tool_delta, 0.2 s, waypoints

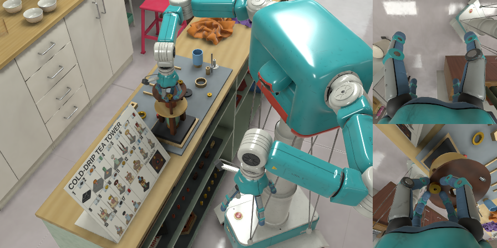R -118 1051 1134, 0 100 0, 36 0 93, 32, tips 0 -23 123, 22 0 123, 0 22 123, -22 0 123. L 124 905 561, 0 100 0, -34 0 94, 126, tips 0 73 123, 73 0 123, 0 -73 123, -73 0 123. Base. Camera 2118, -4 73 68, 100 5 0

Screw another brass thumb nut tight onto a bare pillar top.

R500500500500500500495t500504500i497500500m500496500r504500500 L500500500 B500500500
